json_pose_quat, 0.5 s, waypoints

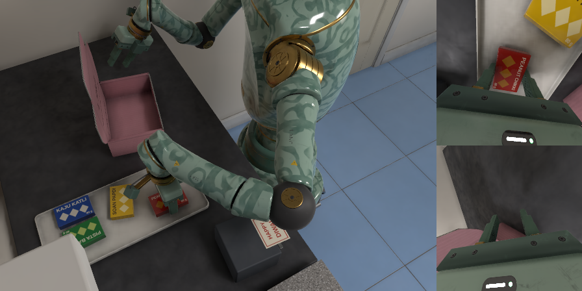R 541 -78 67, 59 11 -80, -67 -48 -56, 46. L 399 393 18, 1 0 -100, 37 -93 0, 56. Base. Camera 319 861 880, -6 -59 -81, -100 9 0
{"right": {"position": [0.541, -0.078, 0.067], "rotation": [0.205, -0.826, 0.467, -0.239], "gripper": 0.046}, "left": {"position": [0.399, 0.393, 0.018], "rotation": [0.002, 0.982, 0.187, 0.005], "gripper": 0.056}, "base": [0.000, 0.000, 0.000]}

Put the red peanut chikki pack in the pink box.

{"left": {"position": [0.403, 0.379, 0.059], "rotation": [0.014, 0.978, 0.208, 0.025], "gripper": 0.054}}
